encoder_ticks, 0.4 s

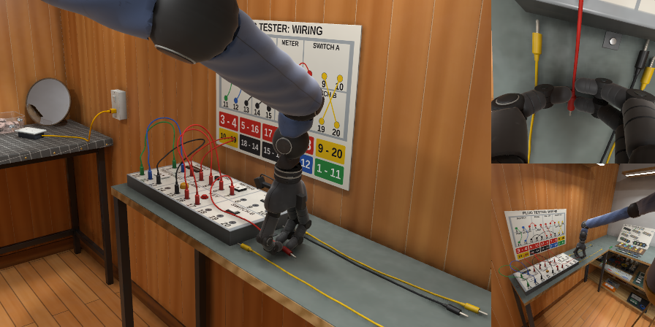R joints 66 35 -93 70 -62 -8 105, 844 -265 11, 3 12 -99, 96 29 6, 3, tips 0 -14 159, 15 12 160, -15 12 161. Torso joints 930. Base. Camera 244 -1148 546, 47 83 -30, 87 -49 1
2796,2449,995,2849,1338,1953,3245,3,0,-14,159,15,12,160,-15,12,161,930,0,0,2048

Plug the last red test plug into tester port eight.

2796,2449,995,2849,1339,1953,3245,3,0,-16,159,15,4,160,-15,13,160,929,0,0,2048
